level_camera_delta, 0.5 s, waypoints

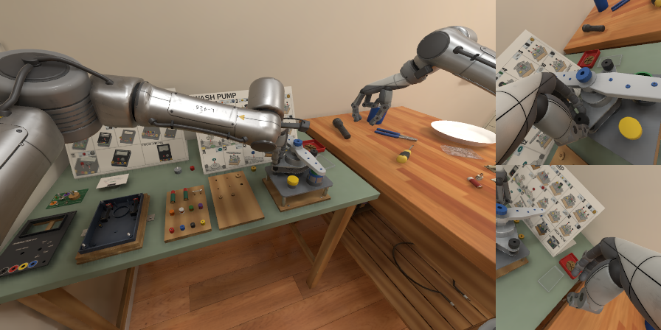R 385 239 584, 0 100 0, -61 0 79, 29, tips 15 28 134, 25 73 136, 7 73 135, -11 43 71. L 91 327 490, 0 100 0, -35 0 -94, 18, tips 16 -33 134, 25 -67 135, 4 -67 136, -11 -45 61. Base. Camera 461, 0 59 81, 100 0 0

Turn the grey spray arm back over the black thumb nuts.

R500499499500500500499t500501500m500501500r500500500 L524426508500563500526t498513500i501485500m502485500r500501507 B500500500
